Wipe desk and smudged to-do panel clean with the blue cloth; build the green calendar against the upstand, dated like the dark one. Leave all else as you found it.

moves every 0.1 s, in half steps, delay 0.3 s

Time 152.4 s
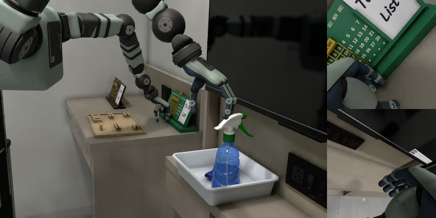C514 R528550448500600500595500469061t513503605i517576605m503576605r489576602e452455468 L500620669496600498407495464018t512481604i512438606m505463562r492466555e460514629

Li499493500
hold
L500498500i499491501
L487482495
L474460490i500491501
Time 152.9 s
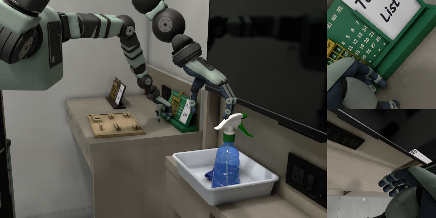C514 R528550448500600500595500469061t513503605i517576605m503576605r489576602e452455468 L501620669495600498407495464016t512481604i512442605m505463562r492466555e460515629

L470434487500502500500i500498500
L468414486i501505500
L462402484i500507499e495410478
L457398482i500506500
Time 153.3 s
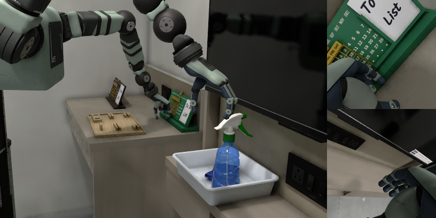C514 R528550449500600500595500469061t513503605i517576605m503576605r489576602e452455468 L498615668495600498407495464021t512481604i512433606m505463562r492466555e460510629

L450400480i500503500
L447402479
L453420481
L466442487
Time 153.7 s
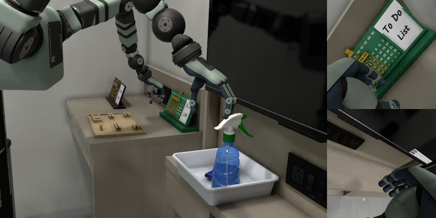C514 R528550448500600500595500469061t513503605i517576605m503576605r489576602e451454468 L490595665496600498406495465018t512481604i512439605m505463562r492466555e458491625

L481468491
L494488496
hold
hold
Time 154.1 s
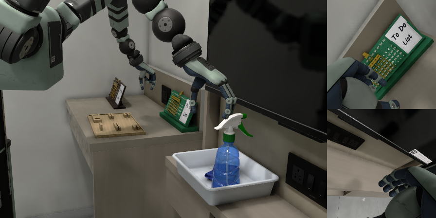C514 R528549448500600500595500469061t513503605i517576605m503576605r489576602e452454468 L482580662496600498407495465017t512481604i512440605m505463562r492466555e453476620

hold
hold
hold
hold
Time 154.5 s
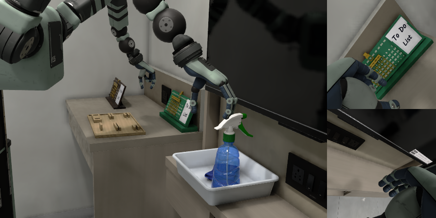C514 R528550448500600500595500469061t513503605i517576605m503576605r489576602e452455468 L482580662495600498407495465017t512481604i512440605m505463562r492466555e452475620

hold
hold
hold
hold
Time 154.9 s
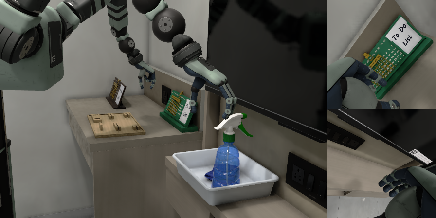C514 R528550448500600500595500469061t513503605i517576605m503576605r489576602e452454468 L482580662495600498407495465017t512481604i512440605m505463562r492466555e452475620

hold
hold
hold
hold
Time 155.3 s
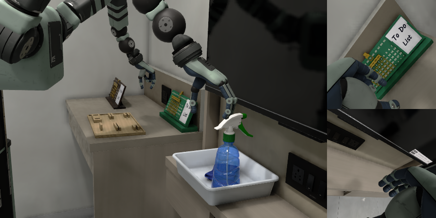C514 R528550448500600500595500469061t513503605i517576605m503576605r489576602e452455468 L482580662495600498407495465017t512481604i512440605m505463562r492466555e452475620

done
